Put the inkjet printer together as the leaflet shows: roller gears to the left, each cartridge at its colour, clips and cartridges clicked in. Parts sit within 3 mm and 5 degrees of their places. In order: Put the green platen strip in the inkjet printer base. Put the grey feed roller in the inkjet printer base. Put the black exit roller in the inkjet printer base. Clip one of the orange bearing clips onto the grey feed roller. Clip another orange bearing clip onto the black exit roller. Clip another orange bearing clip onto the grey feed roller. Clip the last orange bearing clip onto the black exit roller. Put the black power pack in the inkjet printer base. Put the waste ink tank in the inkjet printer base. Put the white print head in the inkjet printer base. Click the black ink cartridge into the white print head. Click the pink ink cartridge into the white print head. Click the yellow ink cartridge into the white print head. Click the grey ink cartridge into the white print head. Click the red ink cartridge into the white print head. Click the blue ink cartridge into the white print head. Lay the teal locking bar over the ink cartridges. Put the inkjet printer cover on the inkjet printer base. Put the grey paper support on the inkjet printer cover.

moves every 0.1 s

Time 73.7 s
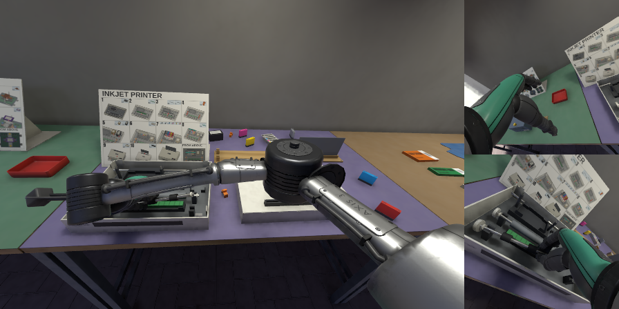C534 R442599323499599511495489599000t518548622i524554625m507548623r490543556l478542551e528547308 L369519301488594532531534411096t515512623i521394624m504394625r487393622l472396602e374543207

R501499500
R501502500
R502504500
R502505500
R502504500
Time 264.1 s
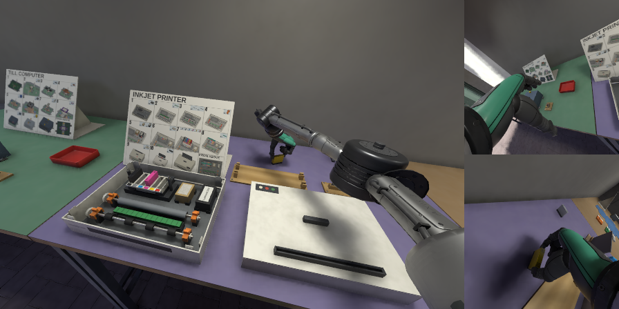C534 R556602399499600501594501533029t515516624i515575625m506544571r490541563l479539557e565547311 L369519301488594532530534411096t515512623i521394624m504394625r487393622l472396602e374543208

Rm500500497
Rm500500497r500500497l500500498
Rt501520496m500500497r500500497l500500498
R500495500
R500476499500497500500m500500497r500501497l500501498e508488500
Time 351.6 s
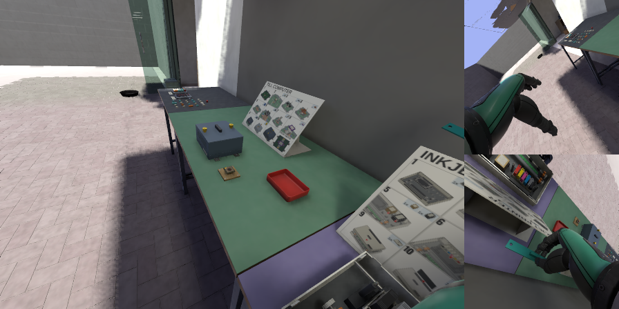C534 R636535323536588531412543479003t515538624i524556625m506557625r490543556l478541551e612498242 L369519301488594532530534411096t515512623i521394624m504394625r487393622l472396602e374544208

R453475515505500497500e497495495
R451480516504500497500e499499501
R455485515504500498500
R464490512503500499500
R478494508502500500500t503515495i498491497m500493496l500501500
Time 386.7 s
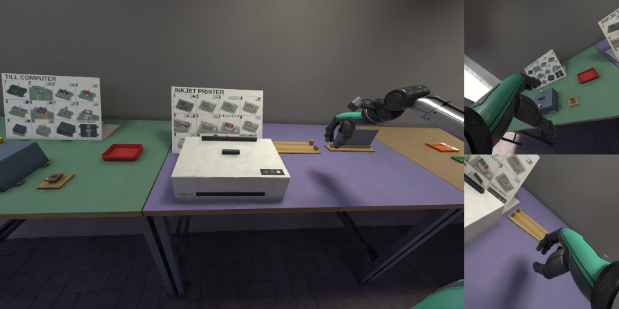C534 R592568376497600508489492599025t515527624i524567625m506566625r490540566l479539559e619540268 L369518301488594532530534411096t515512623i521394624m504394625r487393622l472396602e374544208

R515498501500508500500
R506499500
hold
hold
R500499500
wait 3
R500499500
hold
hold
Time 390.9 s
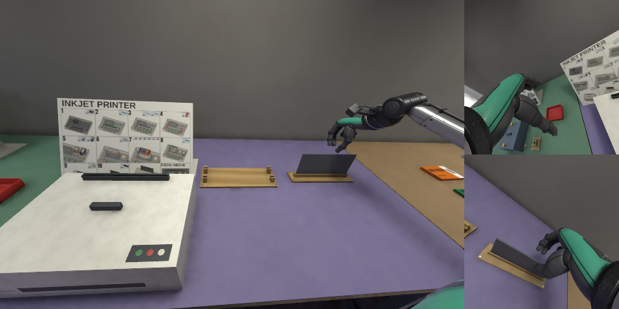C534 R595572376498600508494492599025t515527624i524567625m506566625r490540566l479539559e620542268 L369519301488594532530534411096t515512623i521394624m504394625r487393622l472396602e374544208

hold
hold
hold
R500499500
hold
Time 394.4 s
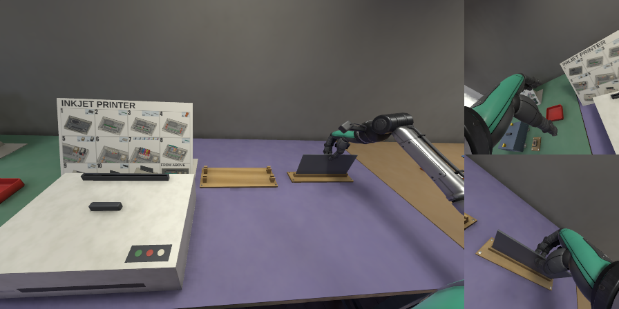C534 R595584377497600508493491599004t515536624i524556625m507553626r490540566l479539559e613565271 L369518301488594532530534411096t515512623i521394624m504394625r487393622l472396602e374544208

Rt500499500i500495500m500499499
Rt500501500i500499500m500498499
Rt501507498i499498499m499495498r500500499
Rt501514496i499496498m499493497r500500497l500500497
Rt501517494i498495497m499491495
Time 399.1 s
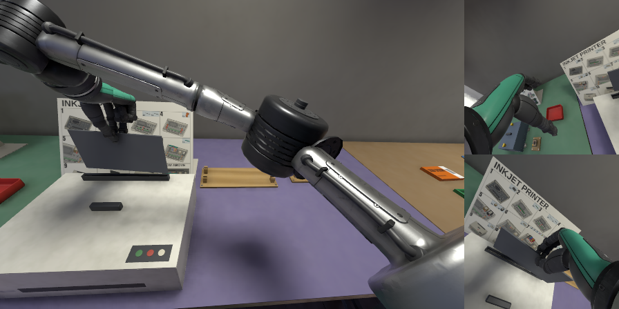C534 R432551334497600505494495600000t515538624i523553625m506551626r490543556l478542551e518527303 L369519301488594532531534411096t515512623i521394624m504394625r487393622l472396602e375544208

R495501497
hold
hold
hold
R500500501501498499500
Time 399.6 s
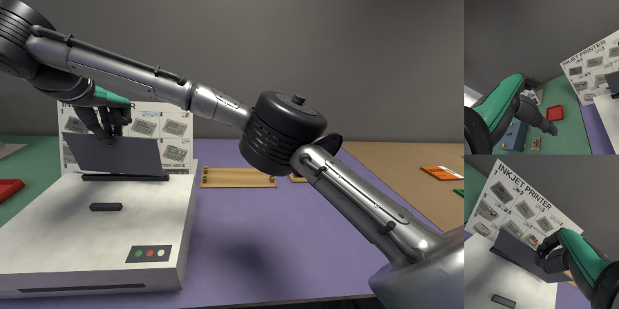C534 R431552334497600505494495600000t515538624i523553625m506551626r490543556l478542551e516527302 L369519301488594532530534411096t515512623i521394624m504394625r487393622l472396602e374544208

R499501503502496499500e505499502
R499502504502494499500
R499502503502494499500e505495502
R499503501t499515495
R500503500e504496501
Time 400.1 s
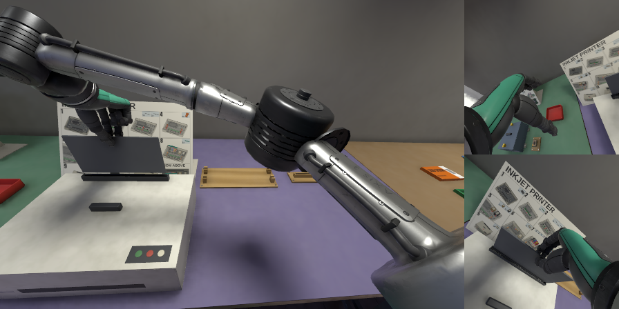C534 R430554335498600508486492599000t515538624i523552625m506551626r490543556l478542551e518525302 L369519301488594532530534411096t515512623i521394624m504394625r487393622l472396602e374544208

R501503500e502498501
hold
R500498500
hold
hold
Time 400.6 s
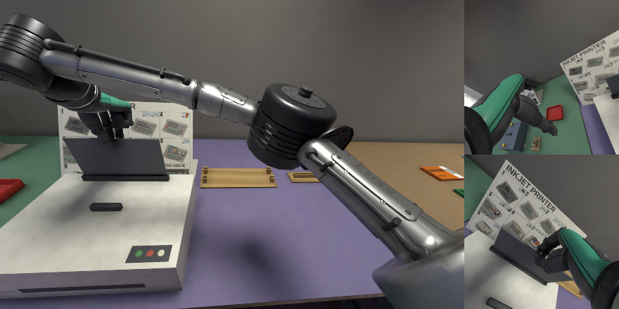C534 R430555335498600508486492599000t515538624i523552625m506551626r490543556l478542551e519524303 L369519301488594532530534411096t515512623i521394624m504394625r487393622l472396602e374544208

R501499500499500501500
R501500499e504497501
R501500499499500501500
hold
hold
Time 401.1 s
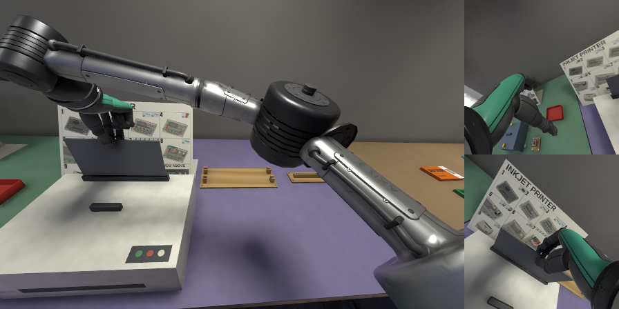C534 R430556335497600506486493599000t515538624i523552625m506551626r490543556l478542551e520524303 L369519301488594532530534411096t515512623i521394624m504394625r487393622l472396602e374544208

hold
hold
R501498500
R501499501
R501501501
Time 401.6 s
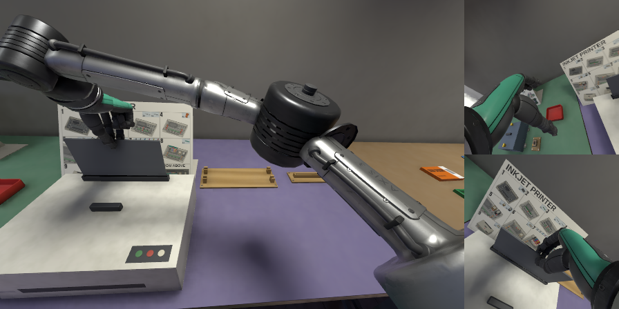C534 R430555335497600506486493599000t515538624i523553625m506551626r490543556l478542551e520524303 L369519301488594532530534411096t515512623i521394624m504394625r487393622l472396602e374544208

R500503500
R500504499
R500505500
R500505500
R500504500
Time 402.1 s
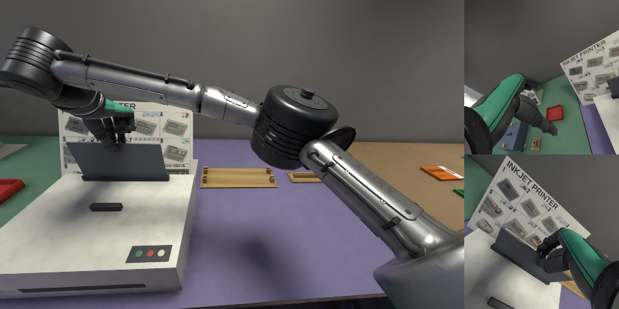C534 R430558335497600506486493599000t515538624i523552625m506551626r490543556l478542551e520525304 L369519301488594532530534411096t515512623i521394624m504394625r487393622l472396602e374544208

R501504500
R501503500
hold
R500499500
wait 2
R500499499t499509497i500497499m500495498
Rt500502500i500499500m500499500
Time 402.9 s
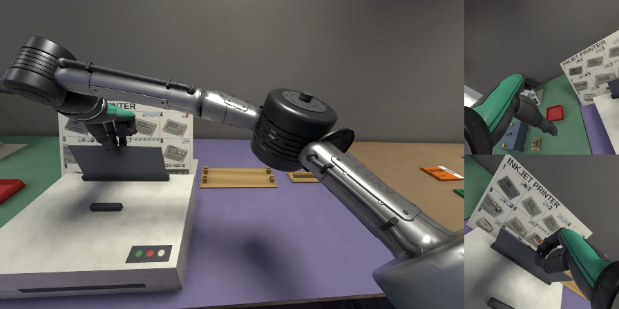C534 R430560335497600506486493599000t515538624i523553625m506551626r490543556l478542551e520526304 L369519301488594532530534411096t515512623i521394624m504394625r487393622l472396602e374544208

Rt500499500i500501500m500501500
R500499500t500499500i499501500m500501500
Rt500498499i500502499m500502499
Rt500498500i500503500m500503500
Rt500492499i500508500m500510499r500499502l500499502
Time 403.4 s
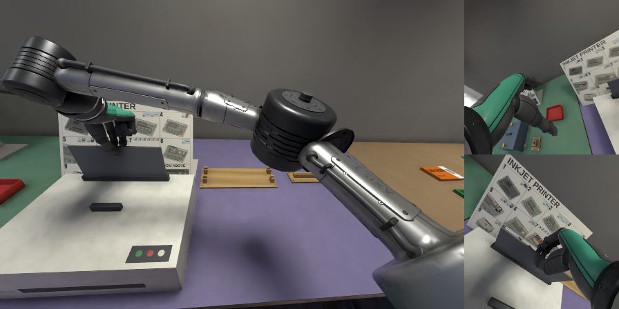C534 R430560335497600506486493599005t515535624i523555625m506554626r490543556l478542551e520526304 L369519301488594532530534411096t515512623i521394624m504394625r487393622l472396602e374544208

Rt500492500i500510501m500512500r500499504l500499503
Rt500495500r500497505l501498506
Ri501504500r500499506l500499503
Rr500500504
Rr500501503l500500502
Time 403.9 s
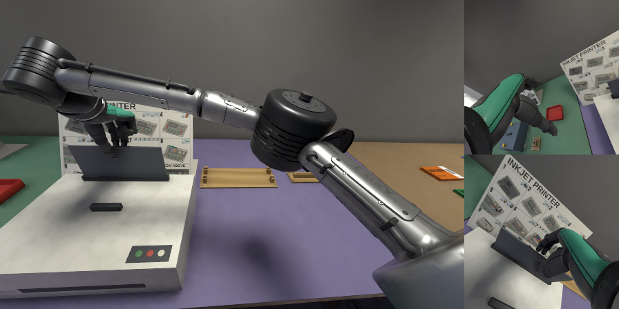C534 R430560335497600506486493599022t515528624i524565625m506566626r490541563l478540556e520526304 L369519301488594532530534411096t515512623i521394624m504394625r487393622l472396602e374544208

Rr500500502
Rr500500502
Rl500500502
Rr500499501
Rr500499501
R501493500l501499501
R501479500
R503465497t500496500i500505500m500504499e499479495
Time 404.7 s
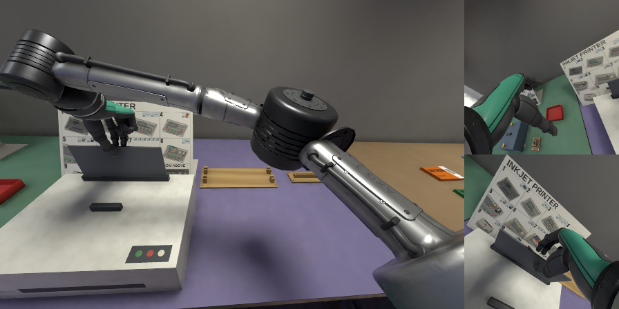C534 R431557335497600506486493599022t515528624i524565625m506566626r490540566l479539560e520525303 L369519301488594532530534411096t515512623i521394624m504394625r487393622l472396602e374544208

R510458491t500490500i500511500m500510499e507476497
R520461483t500489500i500511500m500511500e516480501 Le500501500
R531474476e527489508
R539484470e538485508
R543495466e541483506
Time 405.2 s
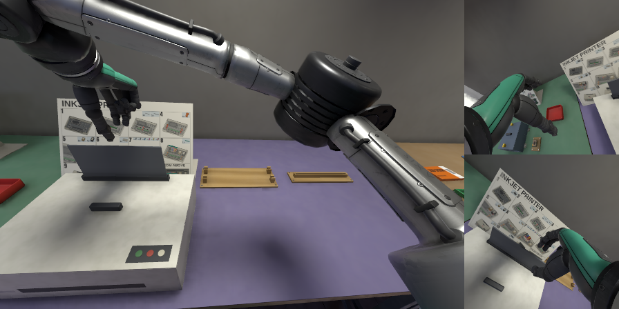C534 R442541326496600507486493599045t515517624i524576625m506577625r490540566l479539560e531514305 L369519301488594532530534411096t515512623i521394624m504394625r487393622l472396602e374544208

R540498469e538482502
R531500476e528487500
R520500484
R509500492
hold
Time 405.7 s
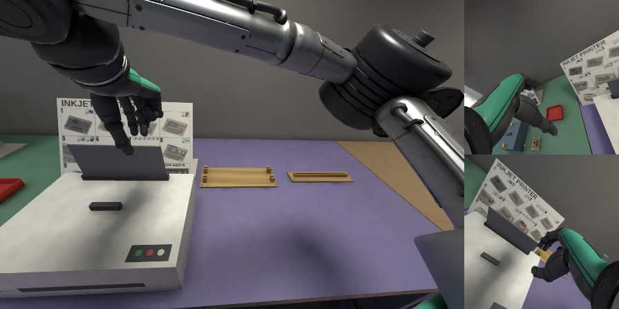C534 R456541315496600507486493599045t515517624i524577625m506577626r490540566l479539560e543509305 L369518301488594532530534411096t515512623i521394624m504394625r487393622l472396602e374544208

R500499500
hold
hold
hold
hold
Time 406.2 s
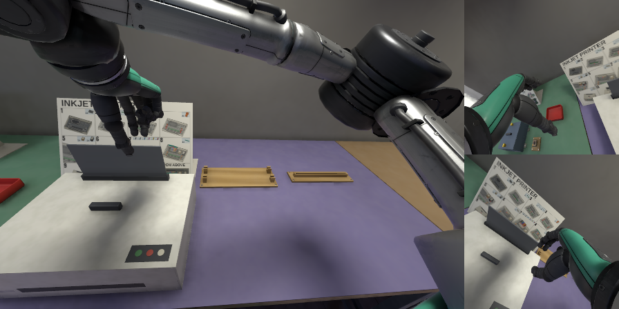C534 R456541315497600506486493599045t515517624i524577625m506577626r490540566l479539560e543509305 L369518301488594532530534411096t515512623i521394624m504394625r487393622l472396602e374544208

hold
hold
hold
hold
hold
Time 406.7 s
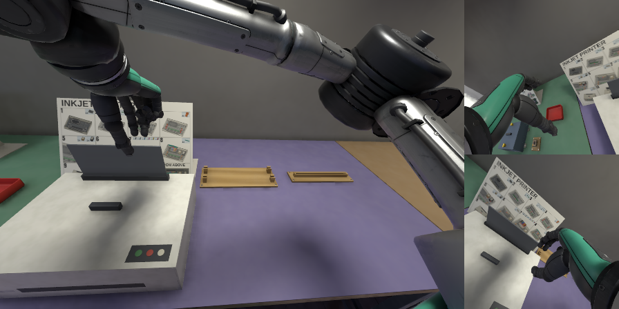C534 R456541315497600506486493599045t515517624i524577625m506577626r490540566l479539560e543509305 L369518301488594532530534411096t515512623i521394624m504394625r487393622l472396602e374544208

done
